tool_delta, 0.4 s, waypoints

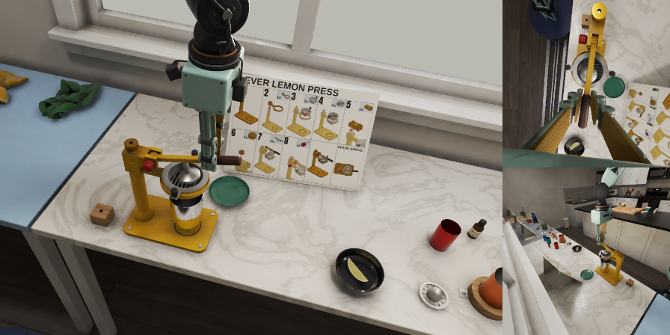R -39 591 613, -2 100 0, 23 0 97, 20. Base. Camera 879, 6 71 70, 100 -8 0

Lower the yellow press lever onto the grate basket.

R494502536500498501497 B500501500
